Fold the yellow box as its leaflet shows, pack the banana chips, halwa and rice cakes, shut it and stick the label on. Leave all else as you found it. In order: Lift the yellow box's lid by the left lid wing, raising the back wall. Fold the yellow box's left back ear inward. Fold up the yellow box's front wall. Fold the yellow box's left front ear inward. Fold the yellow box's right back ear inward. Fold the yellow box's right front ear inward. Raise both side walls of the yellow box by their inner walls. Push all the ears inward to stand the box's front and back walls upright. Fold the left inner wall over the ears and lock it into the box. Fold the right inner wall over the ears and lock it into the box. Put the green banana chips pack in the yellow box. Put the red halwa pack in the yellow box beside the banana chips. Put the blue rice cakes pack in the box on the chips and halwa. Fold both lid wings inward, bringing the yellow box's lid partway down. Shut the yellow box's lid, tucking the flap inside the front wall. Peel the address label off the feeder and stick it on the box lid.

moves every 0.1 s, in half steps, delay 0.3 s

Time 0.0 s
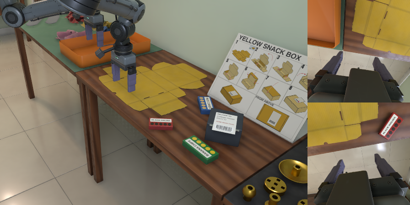C531 R480630504500600500561500421094e462533439 L440619587500600500561500421094e353591590

hold
R500496500 L500496500
R500484500e500484500 L500484500e500484500
R500468500e500468500 L500468500e500466500
R501456498e500456500 L502456501e500458500
R500450500e501454498 L500450500e503458500
R500454500e500456500 L500452500e503458500
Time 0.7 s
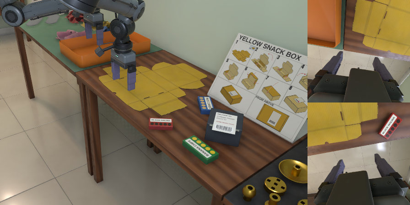C531 R480627504500600500561500421094e462531439 L440616587500600500561500421094e353590590

R500458500e500458500 L500458500e502458501
R500458500e500460500 L500458500e500458500
R500458500e500460500 L500458500e500458500
R500460500e500460500 L500460500e500458500
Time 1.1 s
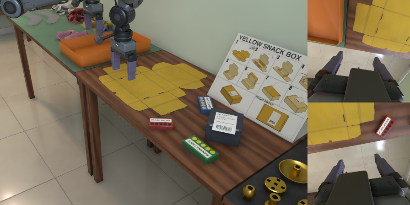C531 R480617504500600500561500421094e462521439 L440606587500600500561500421094e354580590

R500462500e500460500 L500462500e500460500
R500464500e500462500 L500464500e500460500
R500472500e500466503 L500472500e497462500
R500486500 L500486500e497476500
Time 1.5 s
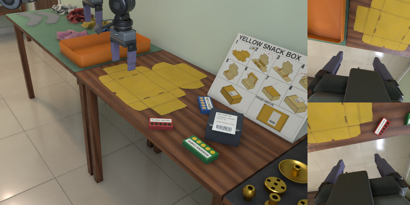C531 R480607504500600500561500421094e462512439 L440596587500600500561500421094e354571590

hold
hold
hold
hold
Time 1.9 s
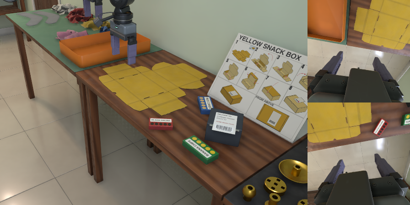C531 R480603504500600500561500421094e462505439 L440592587500600500561500421094e353563590

hold
L502500501501502498500
L507502510506506495500
L517506522514512488500
L527510531520520482500
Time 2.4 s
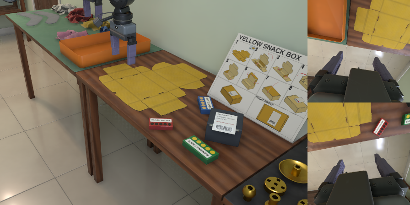C531 R480603504500600500561500421094e462505439 L440592587500600500561500421094e353563590

L532512538525528479500
L535514540530536475500
L535520537530544472500
L528526533527550475500
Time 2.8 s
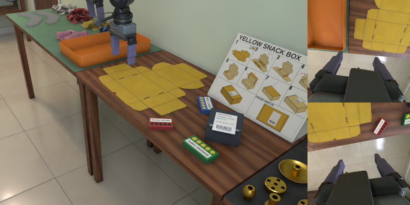C531 R480603504500600500561500421094e462505439 L444593592511599511551504414094e352564596

L514534525524556480500e475480590
L493546520519562487500e472472598
L466560520512564497500e465466598
L436572521507560507500e459460591
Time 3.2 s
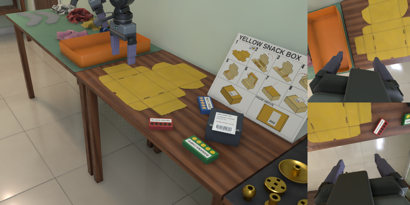C531 R480603504500600500561500421094e462505439 L451598600536590525521518404094e348562614

L410578527501556516500e458454586
L388576533495550524500e458450580
L373568540494540530500e460450570
L369558542491532533500e463450559
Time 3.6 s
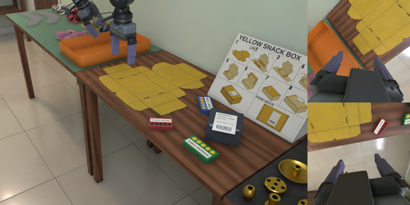C531 R480603504500600500561500421094e462505439 L441612605545588513475526407094e341554635

R500500500 L375544541490524532500e466456547
L388530536492516529500e472462536
L411518528494512523500e479470527
L443510518494506515500e488480516
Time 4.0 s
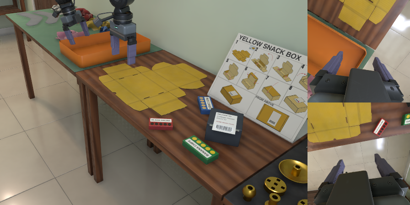C531 R480603504500600500561500421094e462505439 L411627615524597496444511418094e329541654

L471504509496502509500
hold
L500500500
L501500498
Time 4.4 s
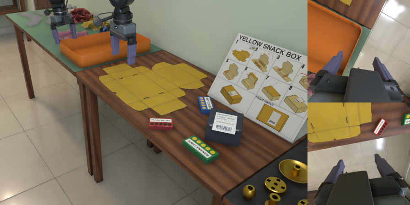C531 R480603504500600500561500421094e462505439 L397630619512599491438500421094e326536657

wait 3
R498504503
R488512513503500500500
R476526527506500499500
R461540544506500499500e506528519
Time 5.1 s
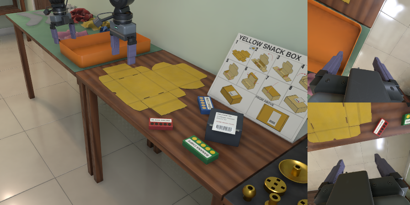C531 R480603504500600500561500421094e462505439 L396630619511599491438500421094e326536658

R449548557508498499500e507536527
R434552568511498498500e504544530
R417556576511500498500e503550537
R405554582514500498500e503552544
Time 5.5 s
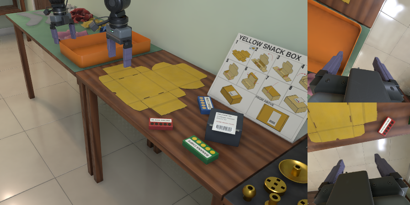C531 R475608510500600503561502421094e463509441 L396630619511599491438500421094e326536658

R393550581514500498500e502552548
R384544577511502498500e502554556
R380534569511502498500e500550559
R381526557511502498500e499544560
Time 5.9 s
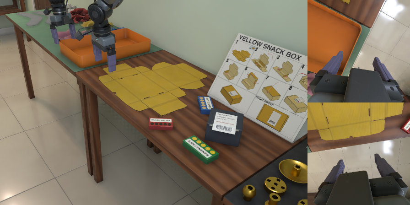C531 R458620526502599512562508422094e464520450 L396630619511599491438500421094e326536658

R387518542508500499500e499540560
R395510531507500497500e497534559
R406504519505502496500e497528556
R420502509502502497500e497524552
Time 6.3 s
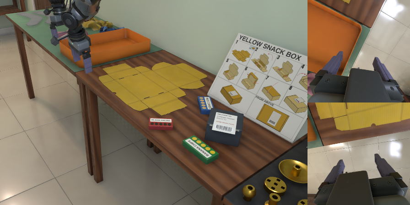C531 R428629542504598520561514422094e464534466 L396630619511599491438500421094e326536658

R436502501502500497500e496520544
R451500497e497512535
R465498494501500498500e499508526
R481498496e498504516
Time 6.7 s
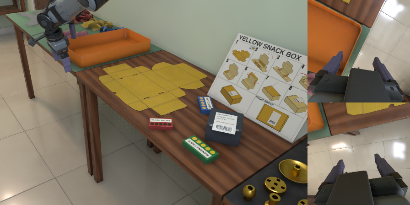C531 R410630546506597523560514422094e463538476 L396630619511599491438500421094e326536658

R492500497e498502506
Re499500502
hold
hold
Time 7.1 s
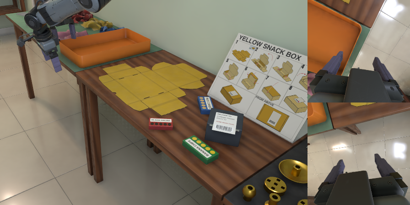C531 R402630545508597524561514422094e463540482 L396630619511599491438500421094e326536658

B501499500
R500500500 B505497500
B512492499
B520486499
B528481498
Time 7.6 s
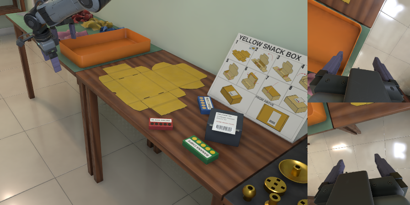C531 R402630545508597524561514422094e463540482 L397630619511599491438500421094e326536658

B534476498
B540472498
B545469498
B549466497
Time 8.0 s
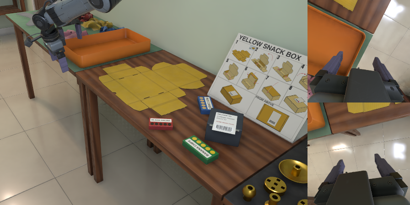C531 R414630545508597524560514422094e477540482 L409630619511599491438500422094e341536659

B552464497
B554463497
B555462497
B555462497
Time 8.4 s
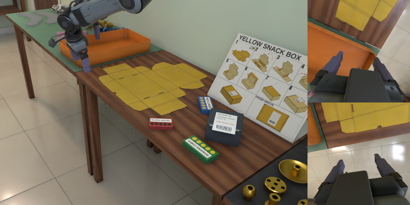C531 R435630546508597524560514421094e496540482 L431630620511599491437500422094e361536660

B554462497
B552464497
B549466497
B545469497
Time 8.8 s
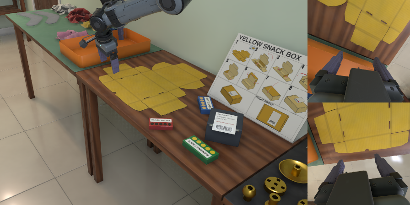C531 R466630547508597524559514421094e525540483 L462630621511599491437500423094e392536661

B540472497
B533477498
B527482499
B520486499
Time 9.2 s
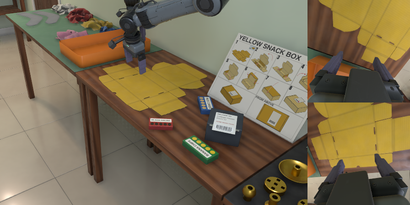C531 R493630547509597524558514420094e551540482 L490630622511599491436500423094e420536662

B513491499
hold
hold
hold
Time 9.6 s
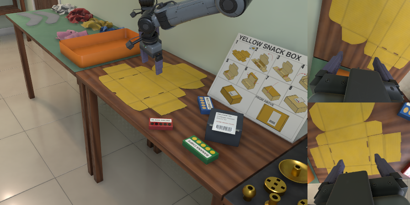C531 R508630548509597524558514420094e566540482 L505630622511599491436500423094e436536663

hold
L503500499
hold
hold
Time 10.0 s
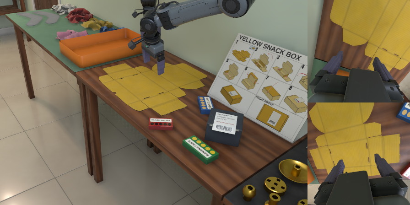C531 R509630547509597524558514420094e568540482 L506630622510599491436500424094e437536663

R482530524501500491500 L521520509502500501481
R464562548500502481500 L543540519504500505462
R453570560500502478500 L548544525506500506500
R455568557499502480500 L549544520506500506460
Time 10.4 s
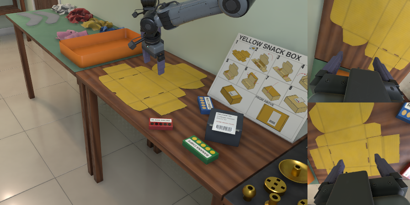C531 R509631548510597524558514420094e568540482 L507631622510599491436500424094e437536663

R457568551500500481500e427542593 L548546518506500506500
R462566547502500482500e426532583 L549546520506500506460
R474558536501502488500e436524556 L548544522505500503460
R483548518500502493500e453516531 L550544519505500503460
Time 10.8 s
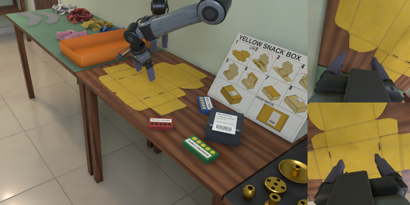C531 R499647560525594523558504419094e556552502 L518641626506600494436499424073e449540658

R496536507e473510516 L550546519506500506463
R498526499e487504506 L548542518505500503500
R503516499 L528526512503500502500
hold
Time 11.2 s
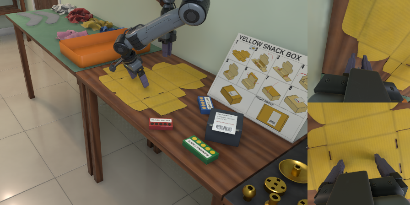C531 R494659567533591524558500418094e541558516 L529651631502600498435499424015e463543650

L498500503
hold
L499502502
R503516499 L494514501
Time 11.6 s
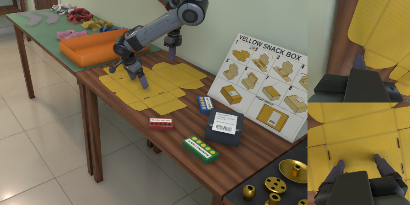C531 R493659567533591524558500418094e540558517 L534656633500600500435500424000e473543642

L491526499
L491526499
L496518499
L495510497
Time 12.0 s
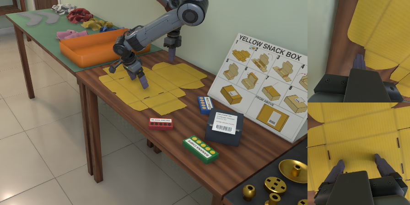C531 R493659567533591524558500418094e540559516 L534658633500600500436500424000e473544641

L493502493
L491502489
L489502491498500499500
L492500494491500492500
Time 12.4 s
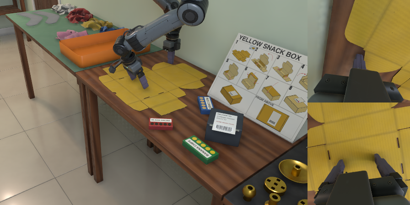C531 R493659567533591524558500418094e540559516 L533661633500600500436500424000e474545639

L493498496485500483500
L493498496482500481500
L493496496482500481500
L495496497482502481500
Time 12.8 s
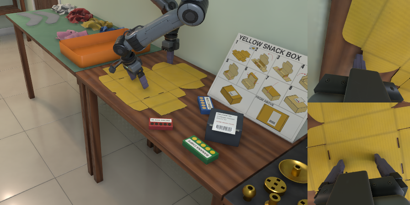C531 R493659567533591524558500418094e540559516 L532661631505600496436500423000e471546641

L495496497483500482500
L495496497489490488500
L494498498495482497500
L494500498499478502500
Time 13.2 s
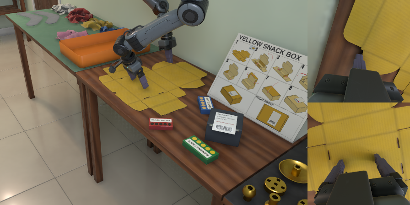C531 R493659567533591524558500419094e540559516 L532660631521596484436501423000e460546647

L496500499499478502500
L496500499
L496500499500496500500
hold
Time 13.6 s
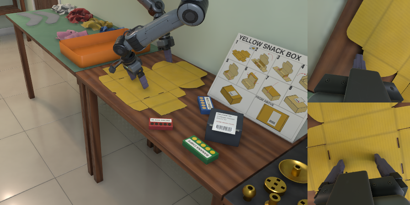C531 R493659567533591524558500419094e540559516 L532660631526595484447500415000e454547648

hold
L492480494
L488458492499504502500
L483450489497506501500e475478531
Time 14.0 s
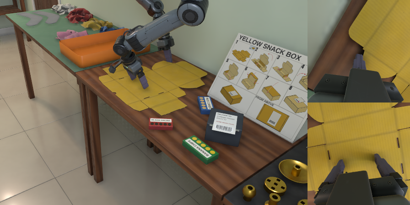C531 R493659567533591524558500419094e540559516 L532660632527595485451501413000e453548648

L480450487497506498500
L472448481495510497500
L463448473495514497500
L449448461493520496500
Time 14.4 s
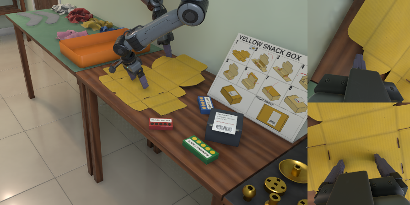C531 R493659567533591524558500419094e540559516 L531651630528595484449501414000e449545652

R506518499500500500500 L433452449492524494500
L415466437492524497500
L408480432494520498500
L398504426496514502500
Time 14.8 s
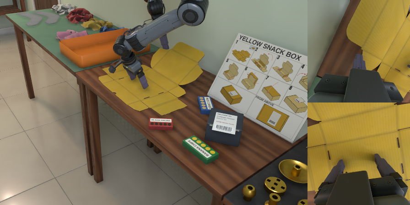C531 R493659567533591524558500419094e540559516 L524638626531593479440502420000e440540659

L397522424e448498495
L412530437
L428538450
L482508488
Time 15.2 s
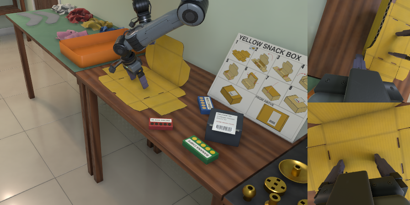C531 R493659567533591524558500419094e540558516 L505635612530591472431501428000e425537661

L541468532
L573452556
R506516499 L573456556499502502510
L565458550497504505507
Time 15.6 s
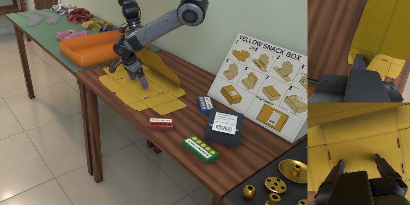C531 R493659567533591524558500419094e540558516 L497638606530591472431500428000e418537660

L552460544496506509540
L529470529492512519540
L507480514488518528540
L495484504487520534540
